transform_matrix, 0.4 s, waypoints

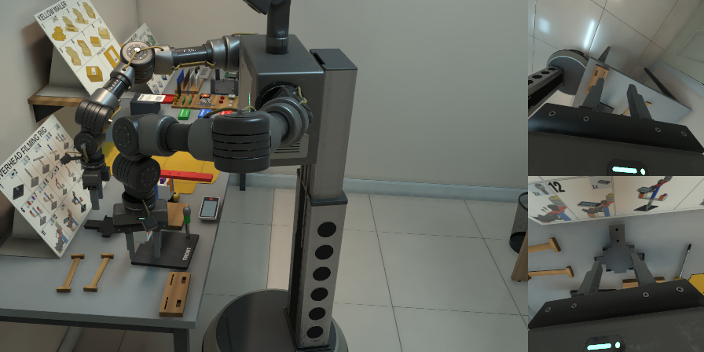R 585 -10 103, 2 -1 -100, -8 -100 0, 52. L 419 460 257, 0 0 -100, 100 4 0, 42. Base. Camera 338 1418 1002, -16 -85 -50, -99 16 4
right matrix: 0.996 -0.083 0.021 0.585 -0.083 -0.997 -0.007 -0.010 0.022 0.005 -1.000 0.103; gripper: 0.052
left matrix: -0.040 0.999 0.000 0.419 0.999 0.040 -0.003 0.460 -0.003 -0.001 -1.000 0.257; gripper: 0.042
base: 0.000 0.000 0.000

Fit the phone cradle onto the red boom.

right matrix: 0.976 -0.218 0.000 0.601 -0.218 -0.976 0.005 -0.020 -0.001 -0.005 -1.000 0.032
left matrix: -0.040 0.999 -0.001 0.419 0.999 0.040 -0.003 0.461 -0.003 -0.001 -1.000 0.257
